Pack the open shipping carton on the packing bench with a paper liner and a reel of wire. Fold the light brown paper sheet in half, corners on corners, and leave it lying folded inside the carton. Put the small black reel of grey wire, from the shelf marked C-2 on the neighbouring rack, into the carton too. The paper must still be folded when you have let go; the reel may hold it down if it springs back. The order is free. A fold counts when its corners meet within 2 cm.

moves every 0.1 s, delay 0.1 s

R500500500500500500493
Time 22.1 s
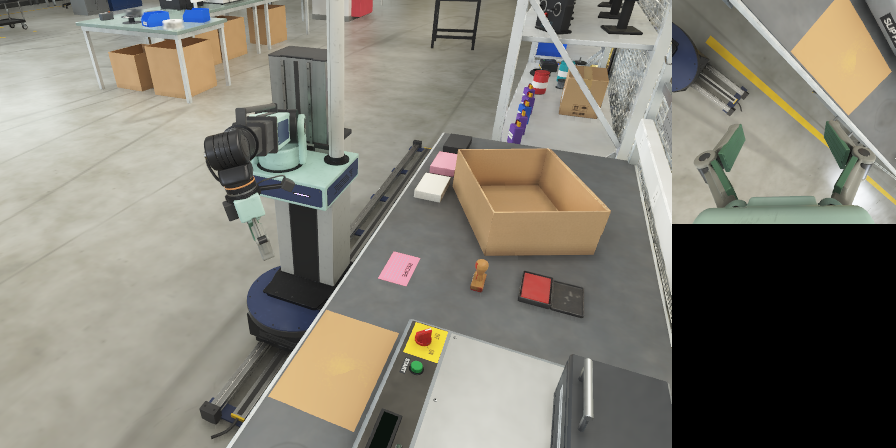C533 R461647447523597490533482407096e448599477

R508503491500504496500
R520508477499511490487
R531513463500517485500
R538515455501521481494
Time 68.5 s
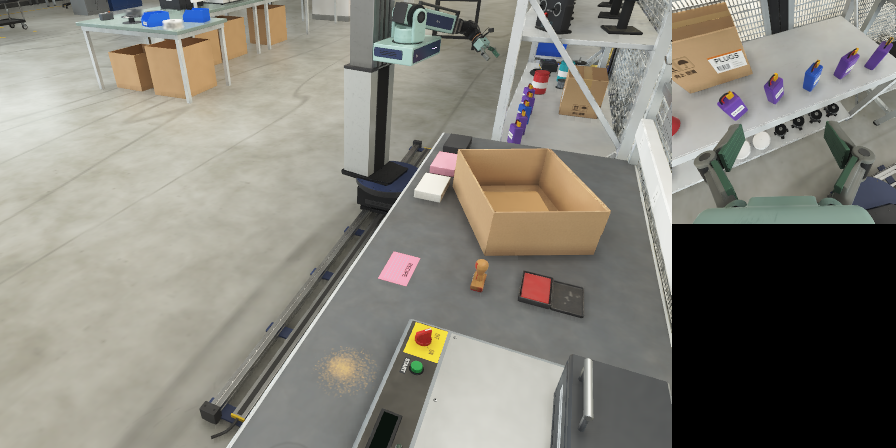C533 R729659922556559442428500430096e677619942

B486578500
B486577501
B485576501
B486575501
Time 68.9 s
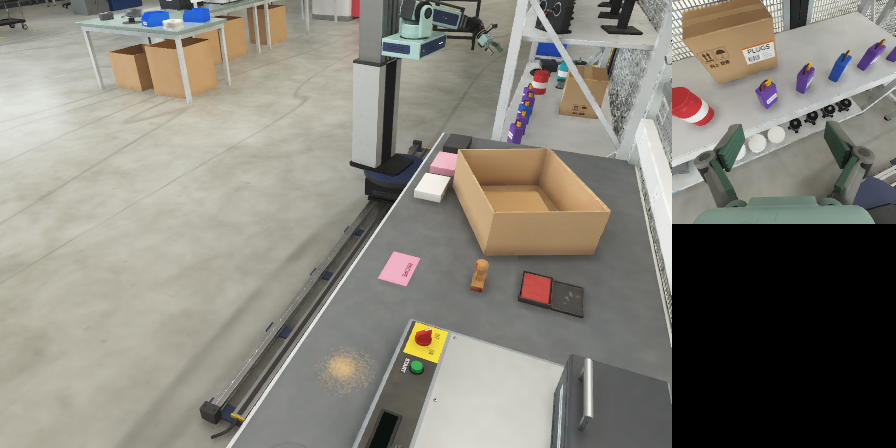C533 R744659952556559442428500430096e691619972

B487574500
B487573500
B487571500
B487569500
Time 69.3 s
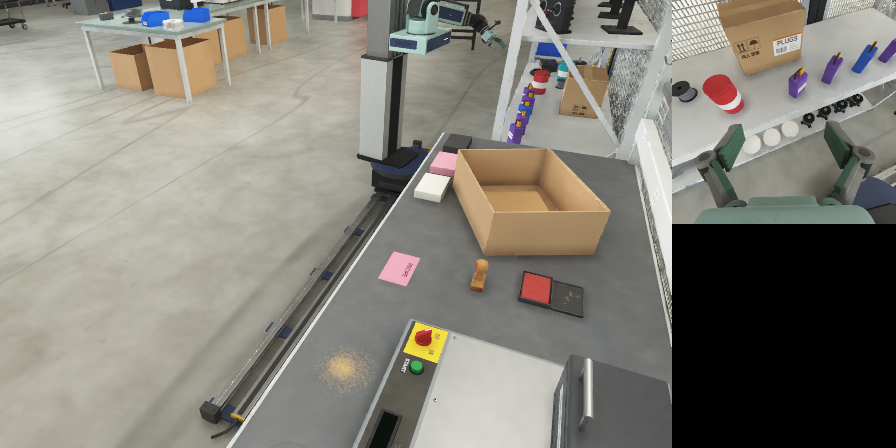C533 R757659981556559442428500430096e704619999

B487566500
B488564501
B489561501
B490558500
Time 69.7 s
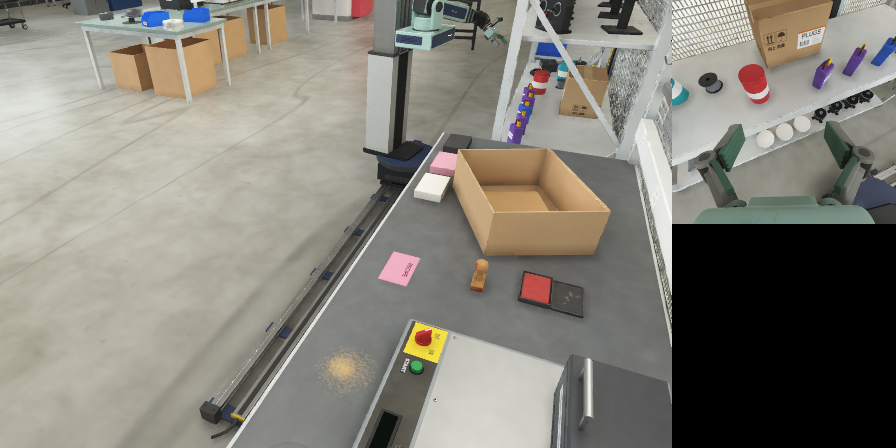C533 R768659999556559442428500430096e716619999

B490554500
B490551500
B491547500
B493543500
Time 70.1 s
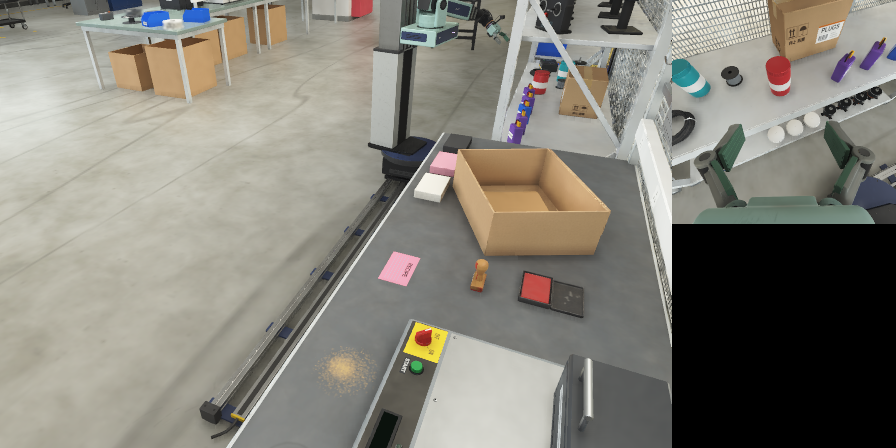C533 R778659999556559442428500430096e726619999

B493539501
B493534501
B495530500
B496525500
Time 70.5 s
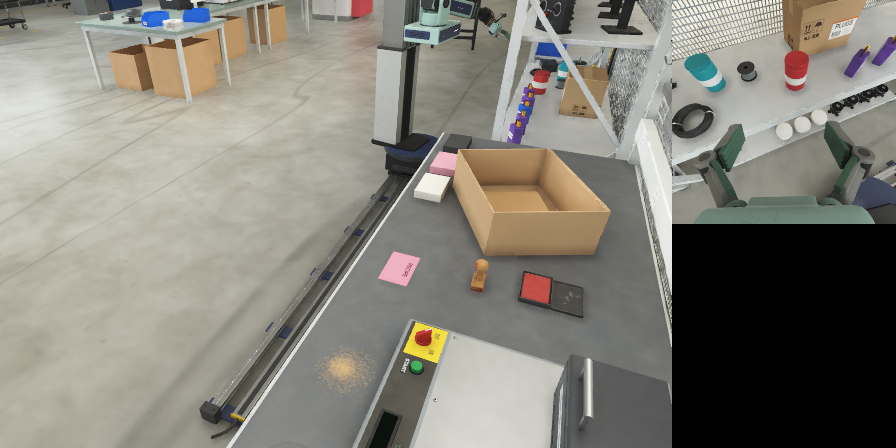C533 R785659999557559442428500430096e733619999

B496521500
B497516500
B498512500
B499507500
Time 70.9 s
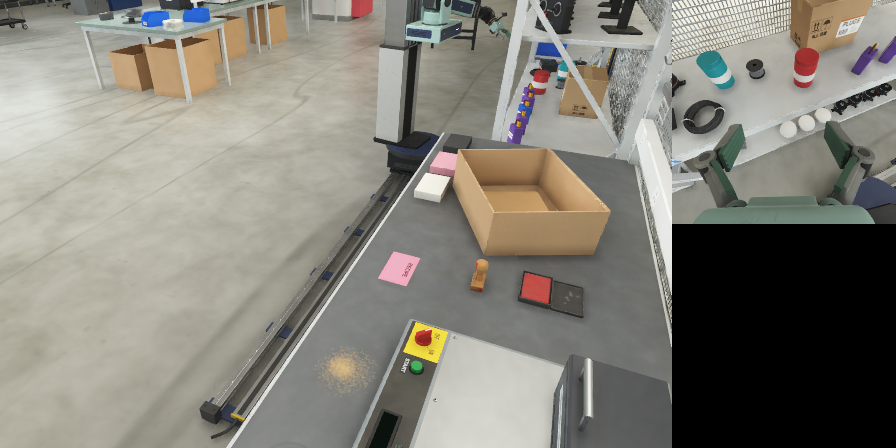C533 R789659999557559442428500430096e737619999

hold
hold
hold
hold
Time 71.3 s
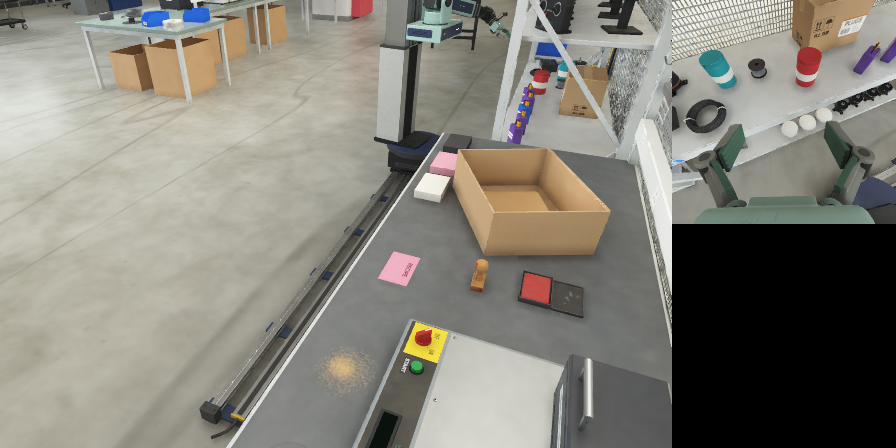C533 R790659999557559442428500430096e738619999

hold
R518512493
R535524486
R551535479
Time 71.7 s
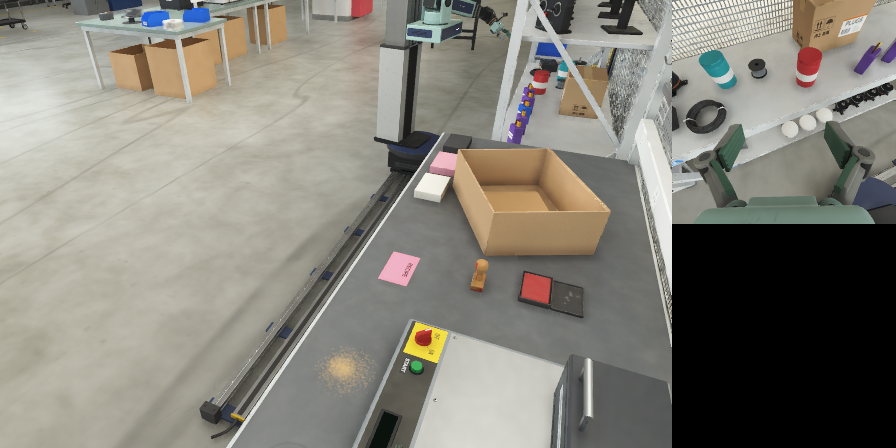C533 R792660999557559442429500430096e738620999

R557539477
R559539476
R559539476
R560537475
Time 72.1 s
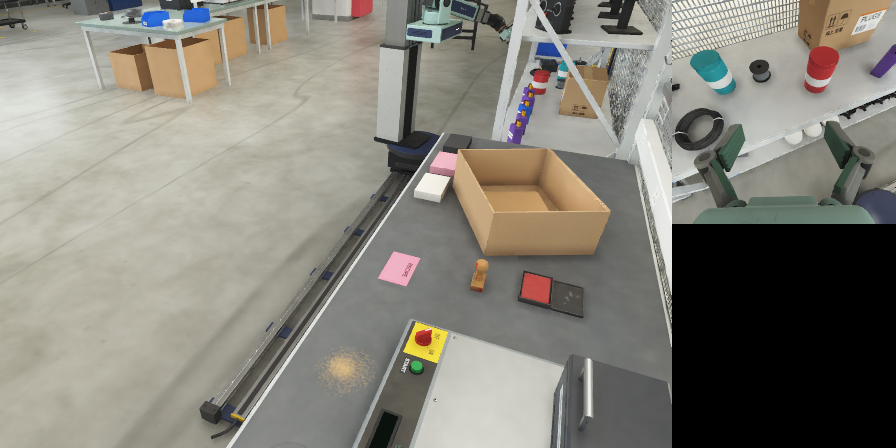C533 R809672999556559442428500430096e754629999

R560535474
R562531473502498502500
R563527472505497505500
R564523470507496507500
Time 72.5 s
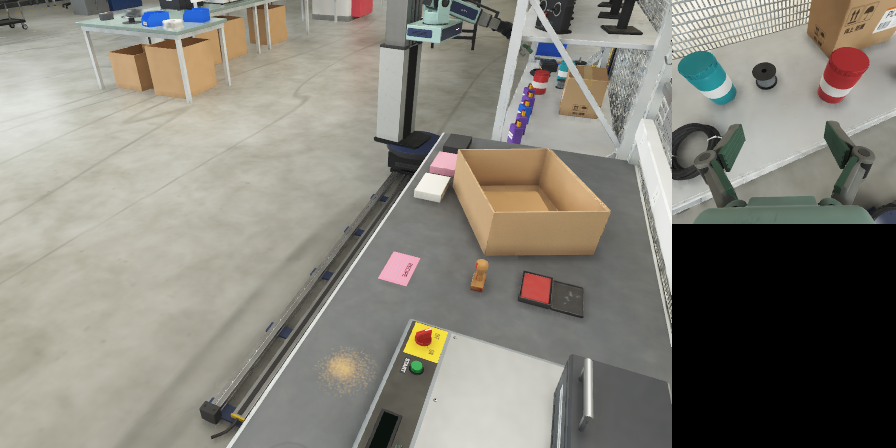C533 R828682999556560443429500430096e772639999

R564519469508495509500
R565516468508495509500
R565514467509495509500
R562516468509495509500
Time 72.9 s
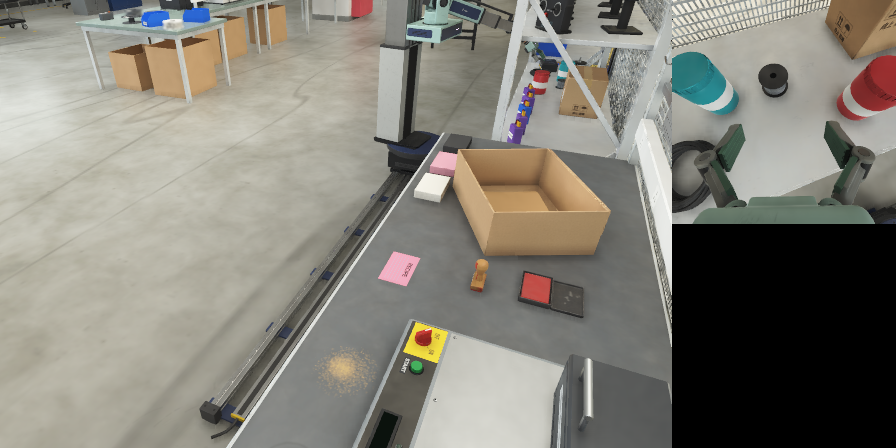C533 R848689999553570451432499426096e792641999

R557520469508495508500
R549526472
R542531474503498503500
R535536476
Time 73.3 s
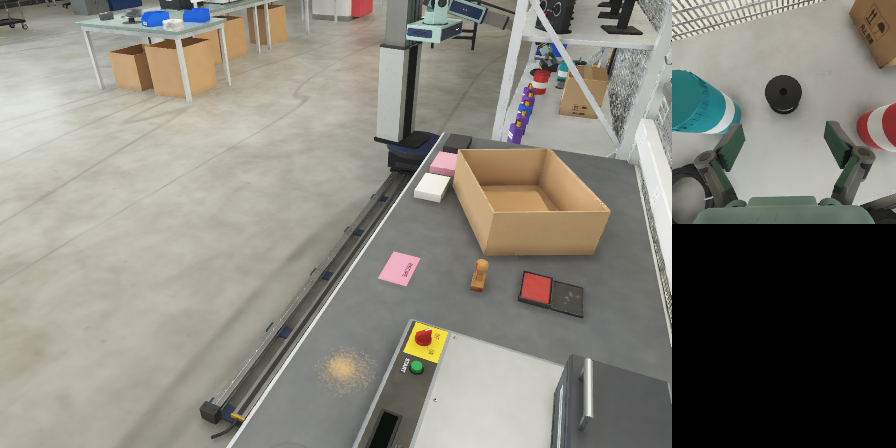C533 R865695999549577459436500423096e812643999

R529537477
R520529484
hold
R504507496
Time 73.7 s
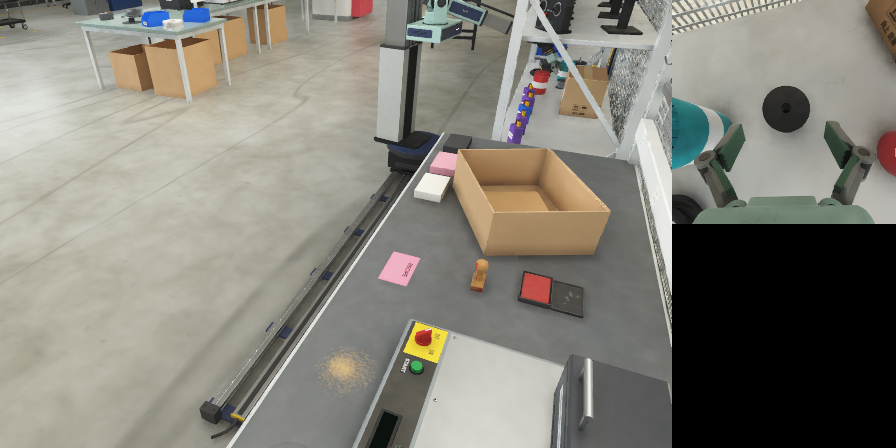C533 R874706999548578460436500423096e822652999

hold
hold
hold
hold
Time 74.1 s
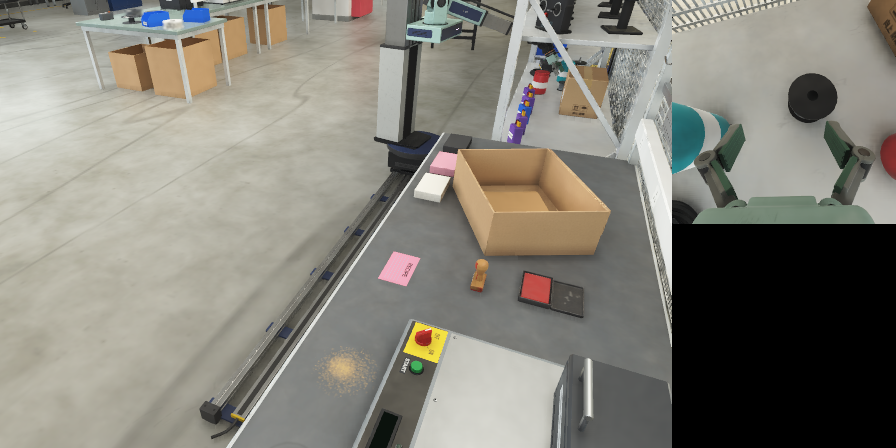C533 R874707999548578460436500423096e823654999

hold
R495501482
R490502465
R491508454
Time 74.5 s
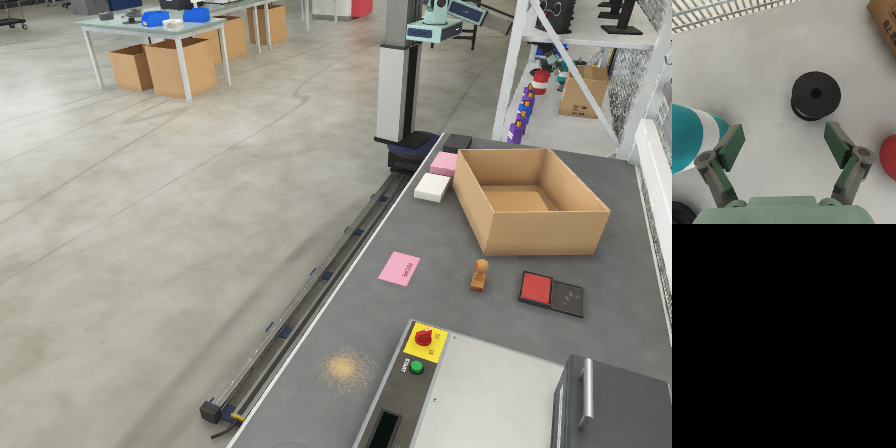C533 R874707999548578460436500423096e823654999

R497515456
R507524466
R514530473
R517531480
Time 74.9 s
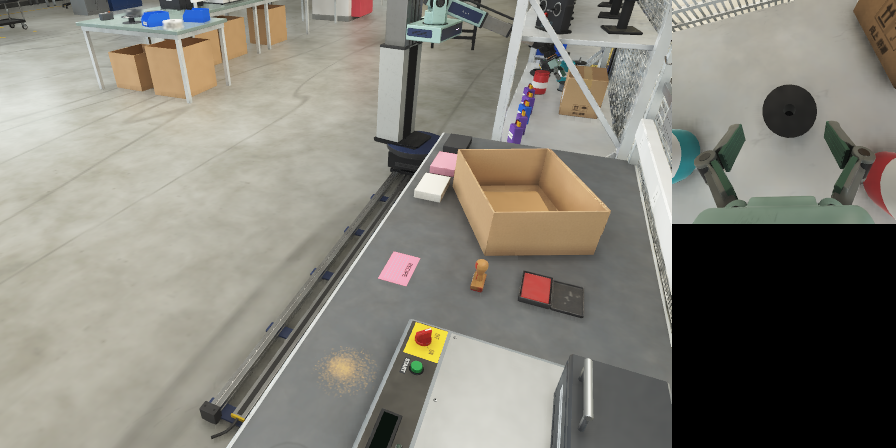C533 R873711997548578460436500423096e822657999

R517528484
R511519490
R507510495
hold
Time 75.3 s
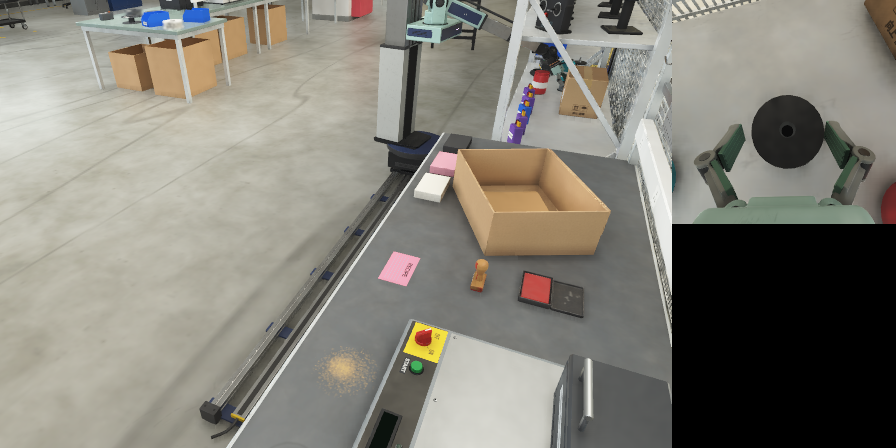C533 R878720992548578460436500423096e827665999

hold
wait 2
R500500500500500500460
R500500500500500500460
R500500500500500500460
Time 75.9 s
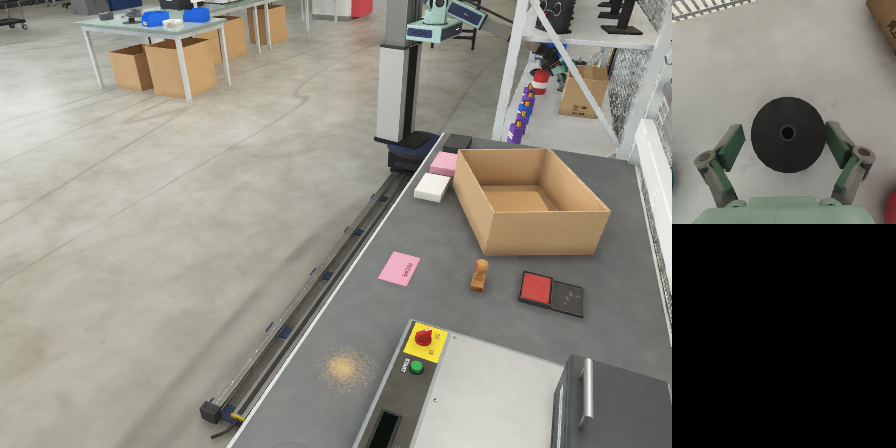C533 R878720992548578460436500423096e828666999

R500500500500500500462
hold
R500501500
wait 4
R496492503
R491485508
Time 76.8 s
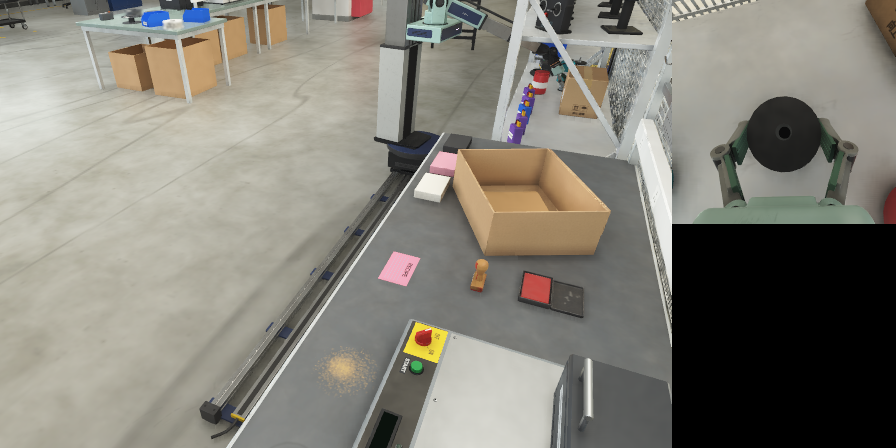C533 R878720992548578460436500423079e828666999

R481481516
R471482524
R462488531
R457492535
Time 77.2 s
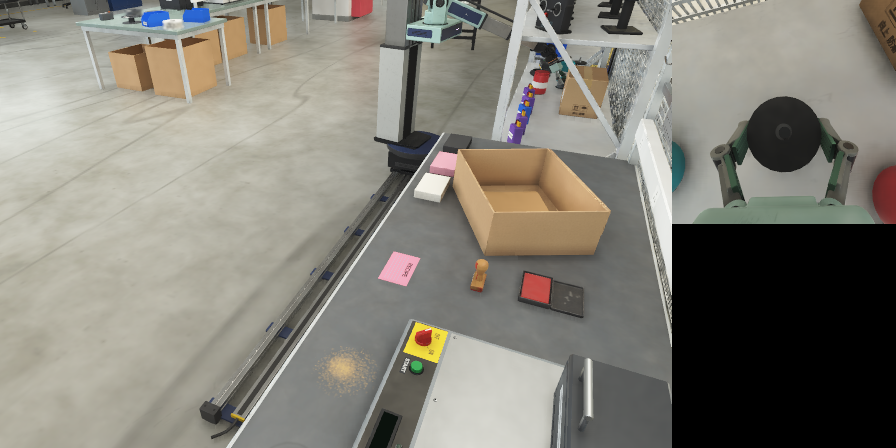C533 R874716995548578460436500423079e823662999

R453494538
R452495540
R451496541
R451496542
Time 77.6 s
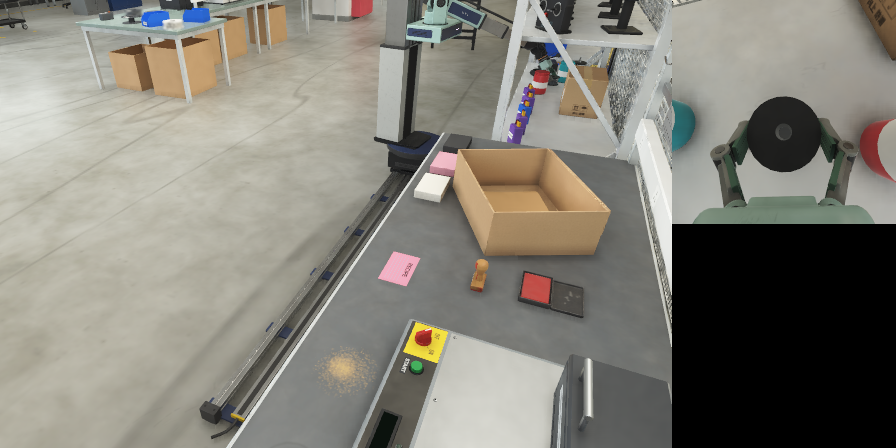C533 R860713999548578460436500423079e810659999

R450497543
R448496543
R447496544
R447496544
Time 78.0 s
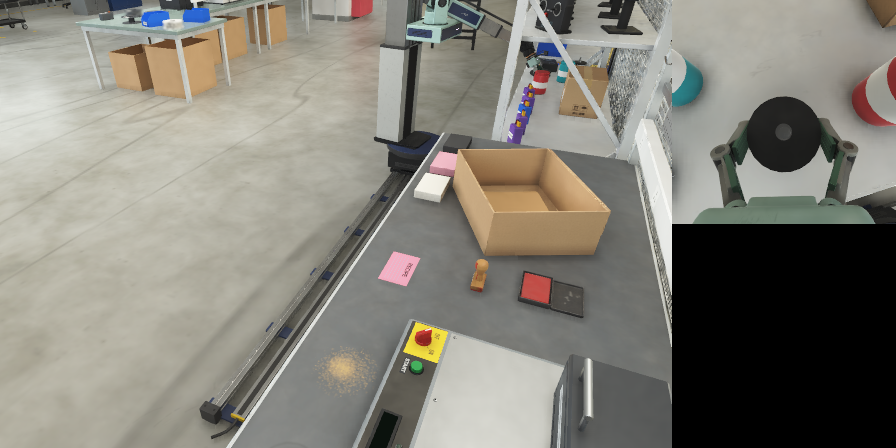C533 R845713999548578460436500423079e795658999

R447496544
R447496544
R448493544
R449489543
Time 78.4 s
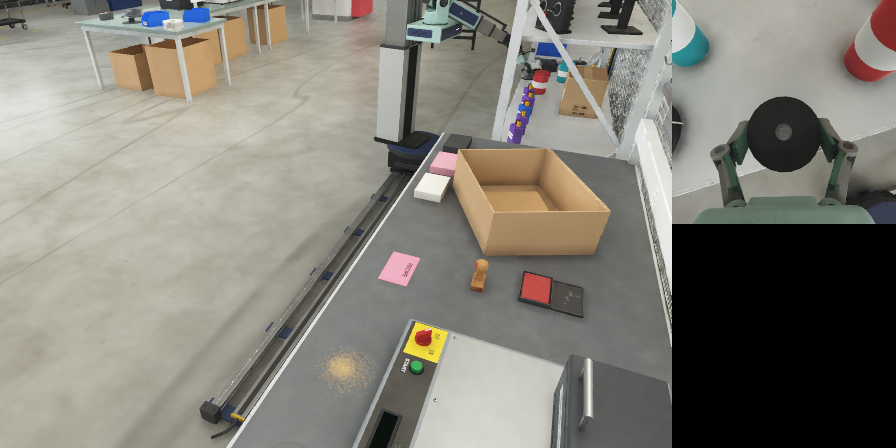C533 R829711999548578460436500423079e779656999

R450482542
R451475541
R452467540
R453461538
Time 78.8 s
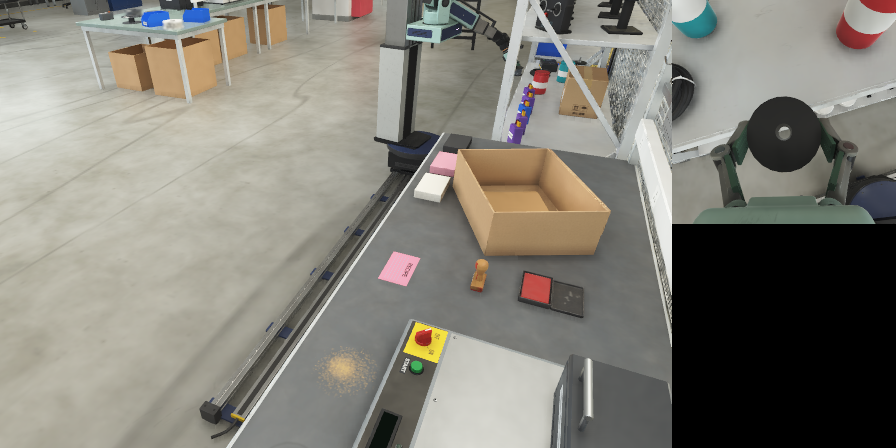C533 R813707999548578460436500423079e765652999

R453458537
R454456537
R454456537
R454456537
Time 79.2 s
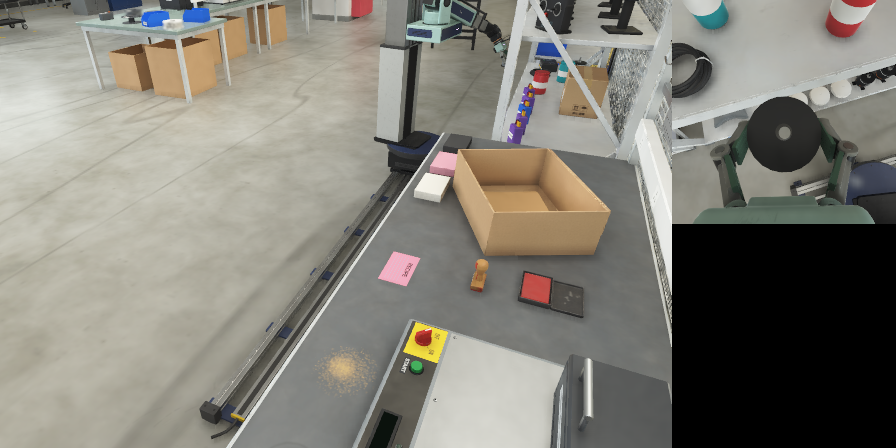C533 R799695999548578460436500423079e751641999

R454456537
R454455537
R454455538
R457457536
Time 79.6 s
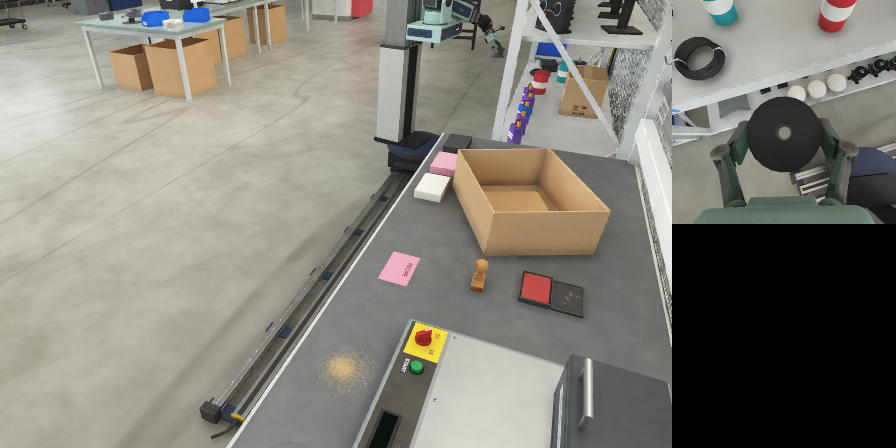C533 R784681999548578460436500423079e738629999

R468469526
R481482515
hold
hold
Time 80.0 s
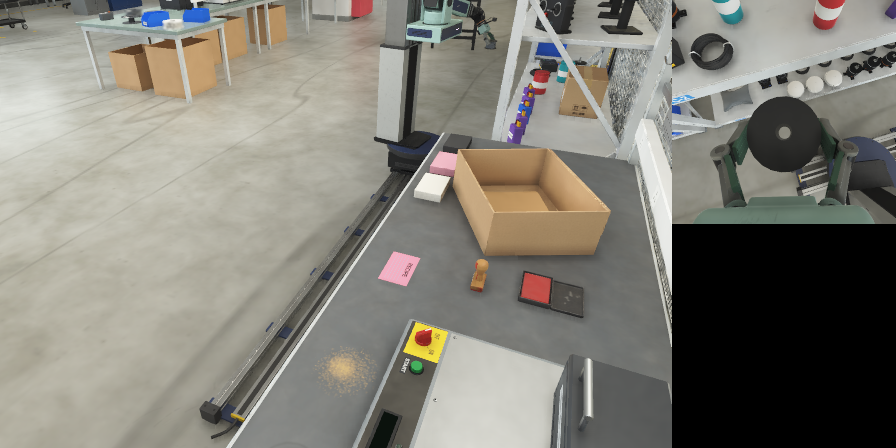C533 R773671999548578460436500423079e728620999

hold
hold
hold
B500497500
B501493500
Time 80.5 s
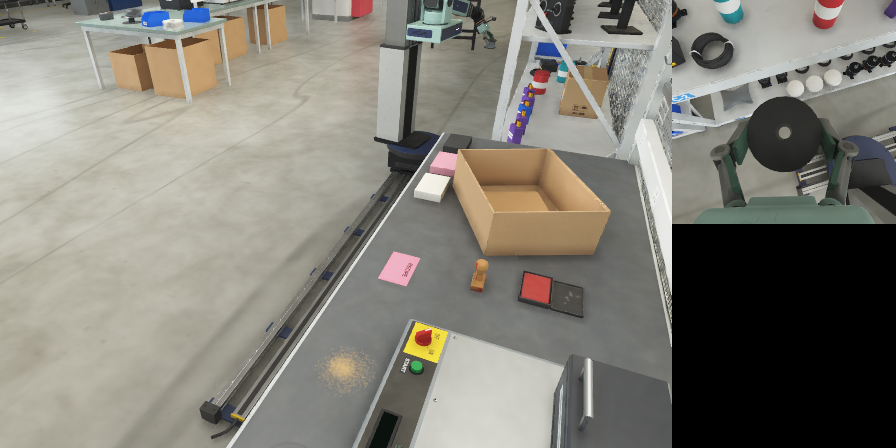C533 R773670999548578460436500423079e728620999

B502488500
B503482500
B504477500
B505472500
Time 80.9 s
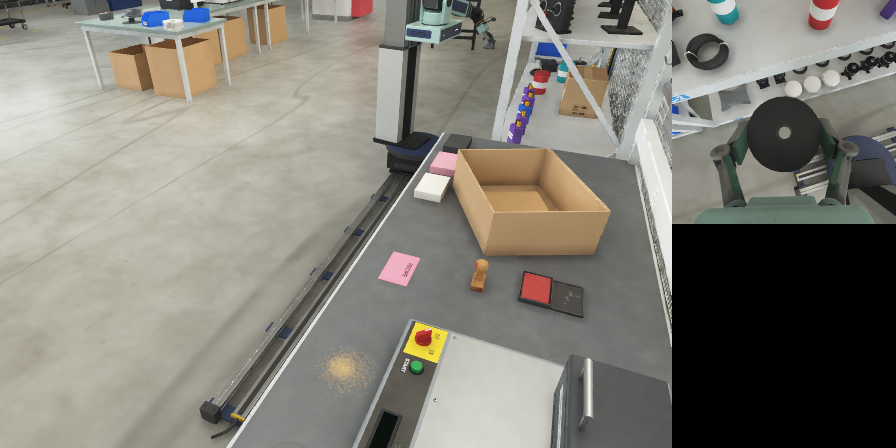C533 R770670999548578460436500423079e726620999

B506468500
B507463500
B508458500
B508454500
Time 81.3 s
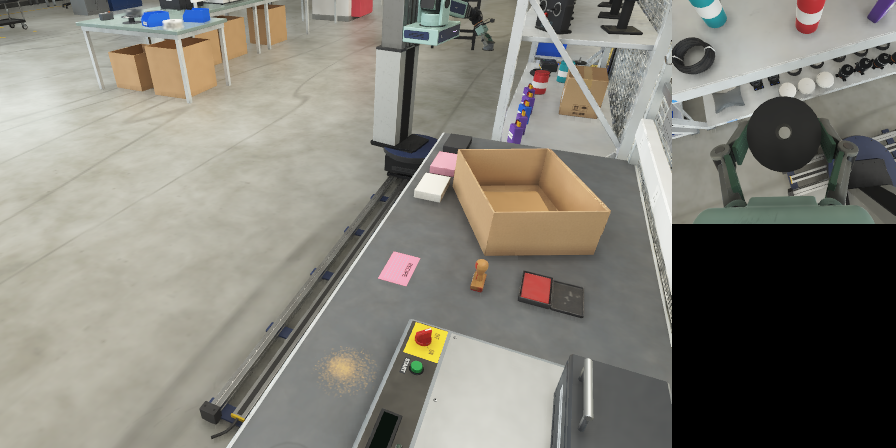C533 R764670999548578460436500423079e720620999

B509450500
B510446500
B511442500
B511439500
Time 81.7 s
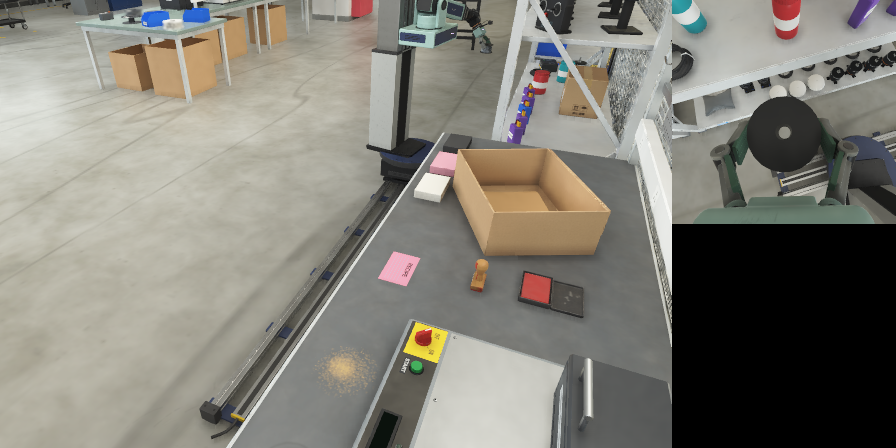C533 R755670999548578460436500423079e712620999

B511436500
R500499500 B512433500
B513431500
B513428500
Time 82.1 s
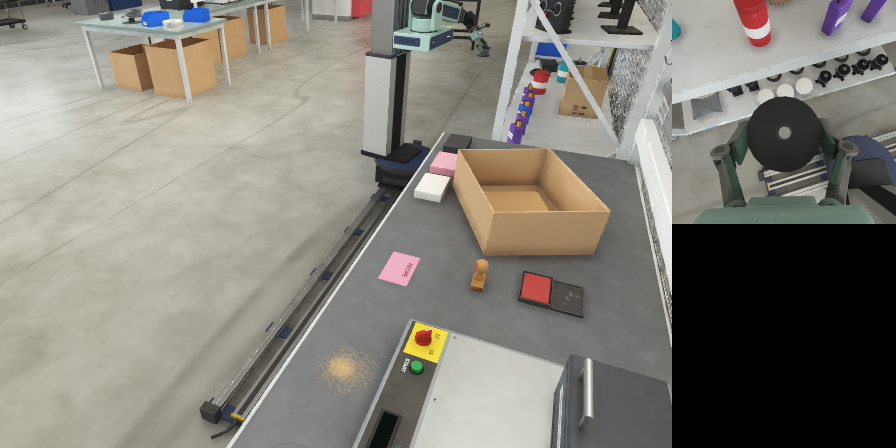C533 R744670999548578460436500423079e700620999

B513426500
B514425500
B514424500
B514423500
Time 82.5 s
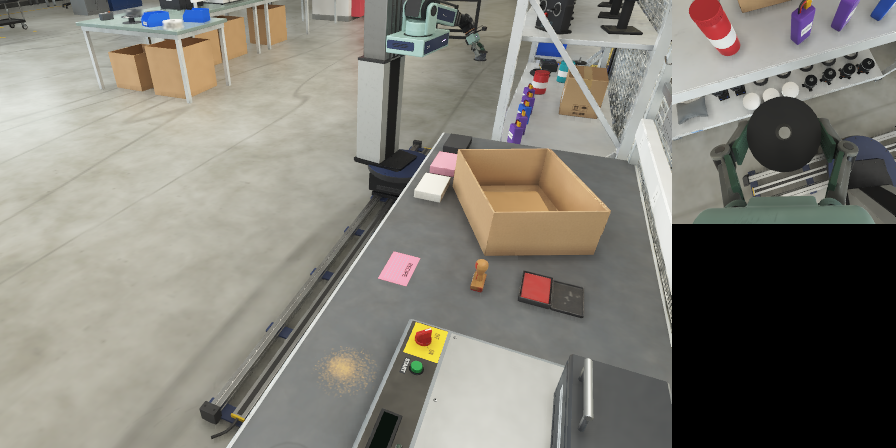C533 R731670989548578460436500423079e687620998

B514423500
B514423500
B514423500
B514423500
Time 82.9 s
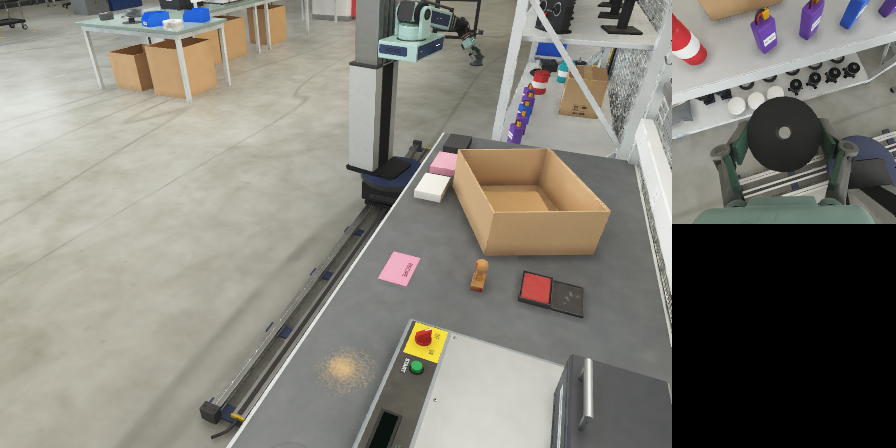C533 R717670959548578460436500423079e674620969

B513424500
B513426500
B513428500
B513430500
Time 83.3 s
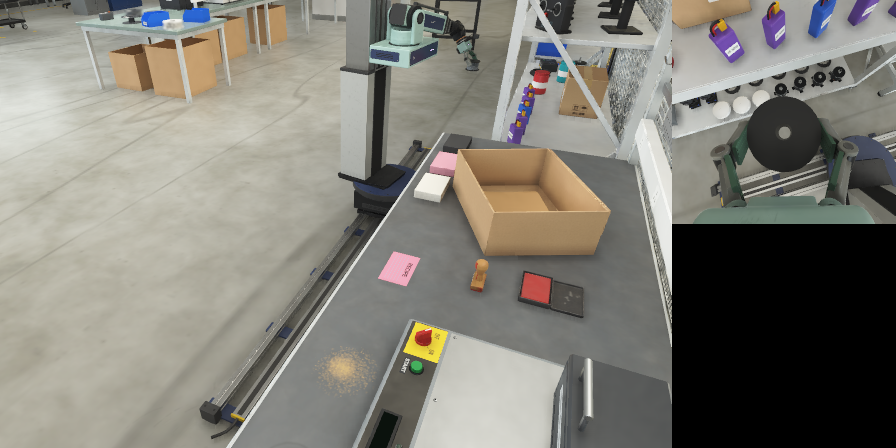C533 R703670931548578460436500423079e660620940

B513432500
B512434500
B511437500
B511440500
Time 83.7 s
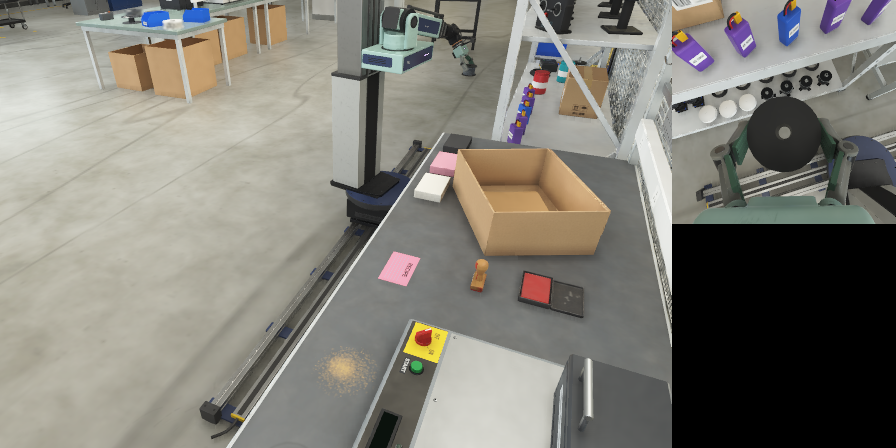C533 R691670905548578460436500423079e648620914

B510444500
B509448500
B509452500
B508456500
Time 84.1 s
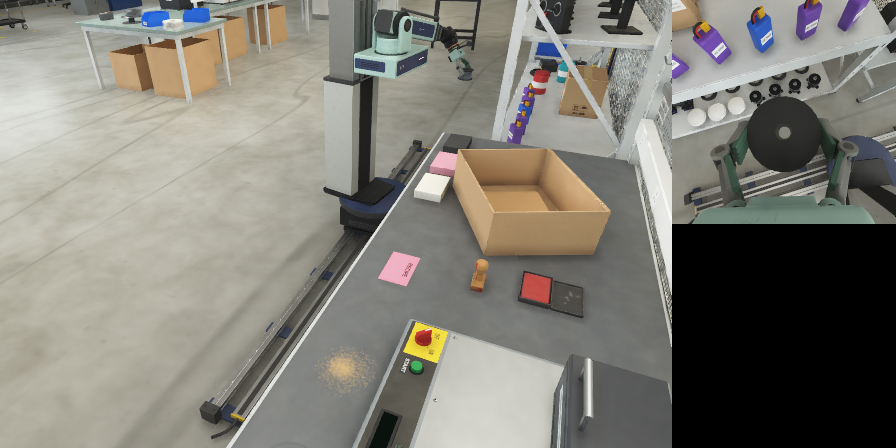C533 R681670884548578460436500423079e637620892

B507461500
B506465500
B505470500
B505475500
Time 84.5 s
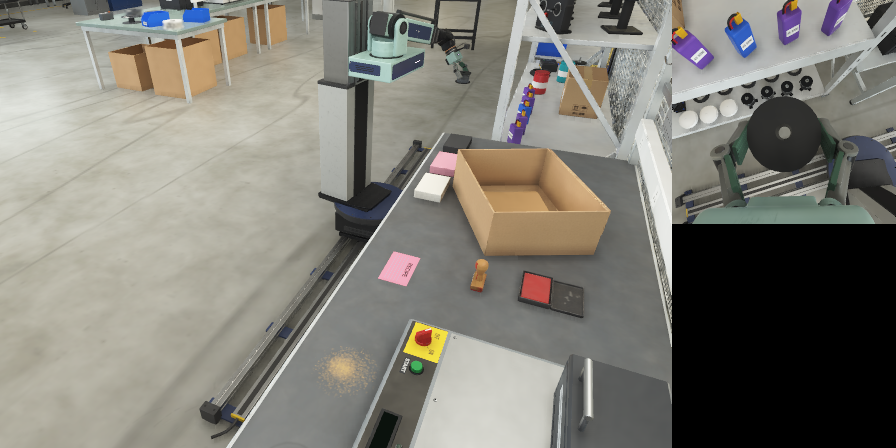C533 R674670869548578460436500423079e630620877

B504480500
B503485500
B502490500
hold
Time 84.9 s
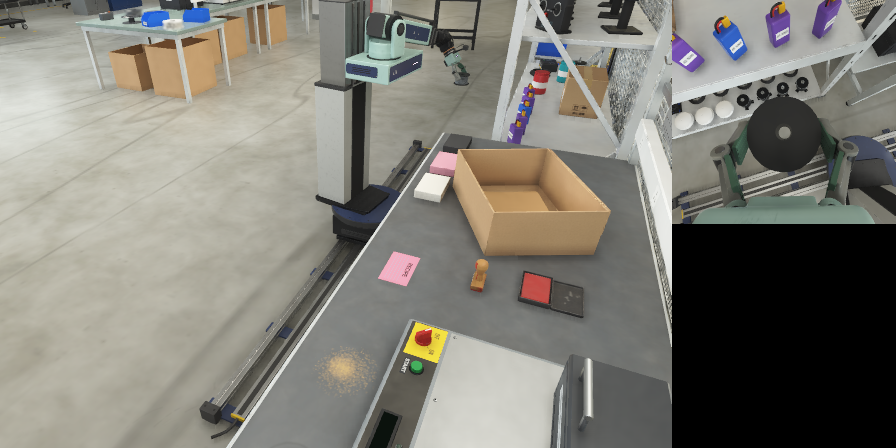C533 R671670862548578460436500423079e627620868

B500497500
B501494500
B502489500
B503483500
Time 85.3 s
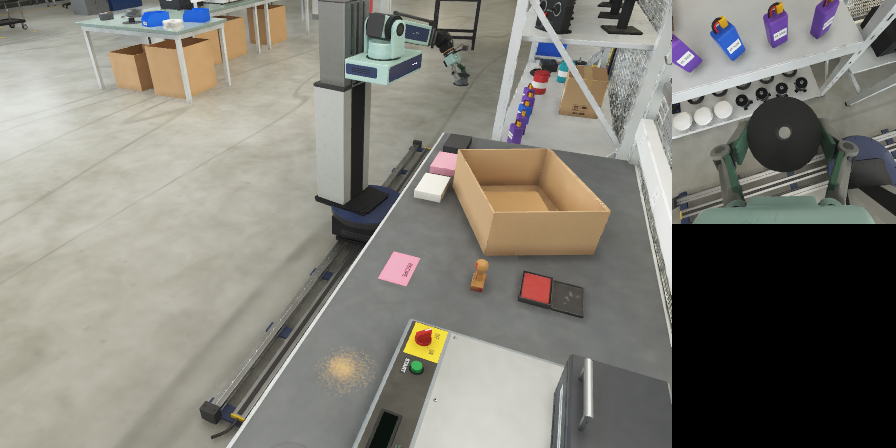C533 R670670860548578460436500423079e626620867

B504478500
B505472500
B506468500
B507463500
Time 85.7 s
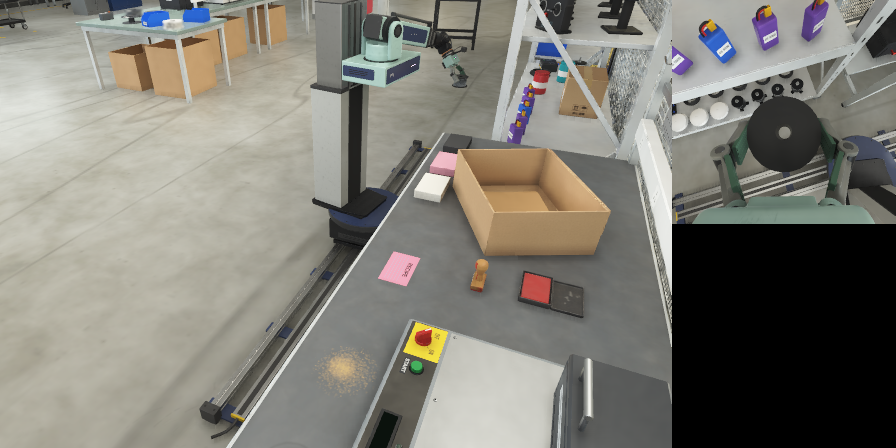C533 R666670851548578460436500423079e622620859

B507459500
B508454500
B509450500
B510446500
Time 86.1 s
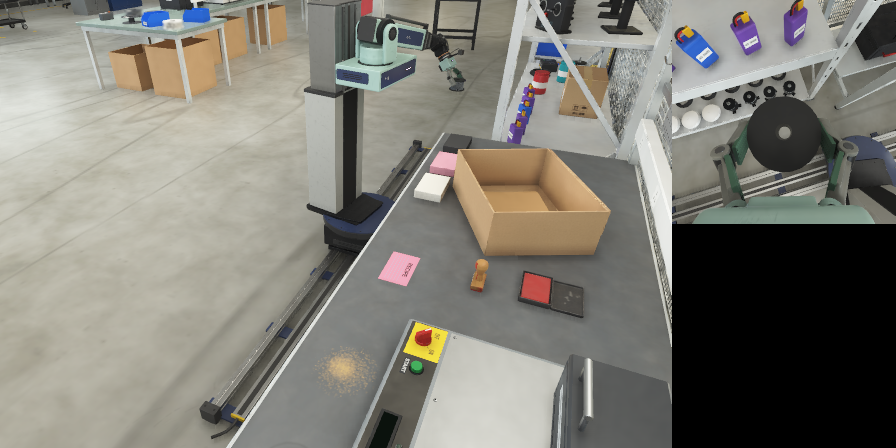C533 R658670835548578460436500423079e615620843

B511443500
B511440500
B511436499
B512433499
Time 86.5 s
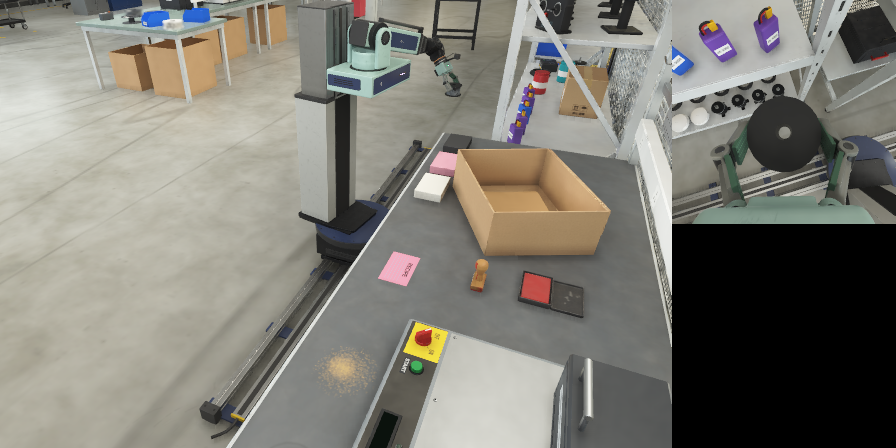C533 R648670813548578460436500423079e605620822

B513430500
B513429500
B513427500
B514425500
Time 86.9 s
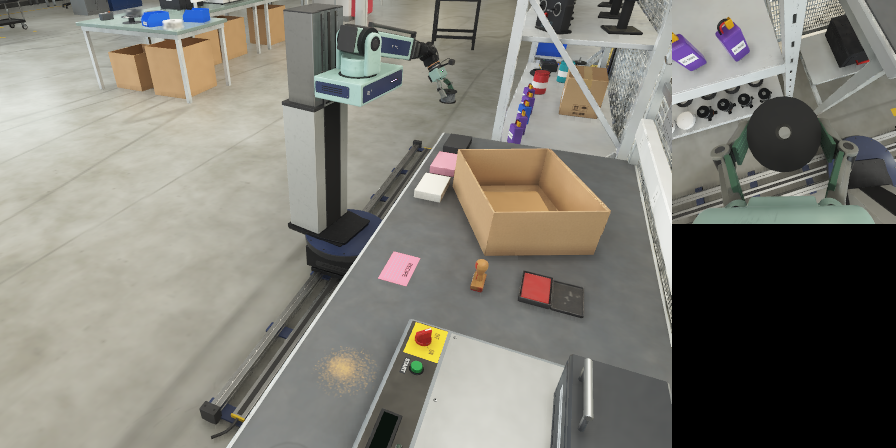C533 R636670786548578460436500423079e592620795

B514424500
B514423499
B514423499
B514423500
